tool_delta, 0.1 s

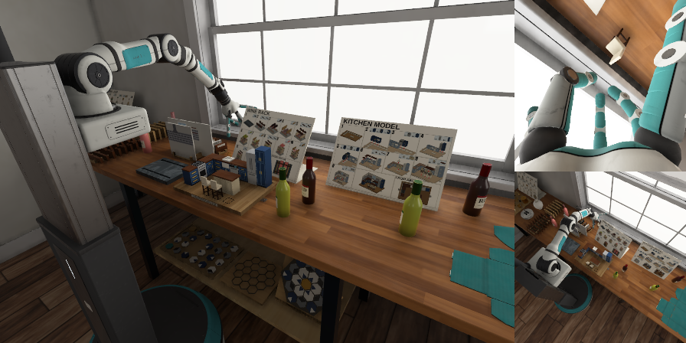R -126 455 1553, 40 86 30, -60 0 80, 27, tips 0 -21 147, 113 -37 129, 12 17 147, -13 17 146, -113 -36 129. Base. Camera 614, -3 45 89, 100 6 0

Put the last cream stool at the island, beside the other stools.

R512500517499500498500t500501500i500500500m500500500r500500500l500500500
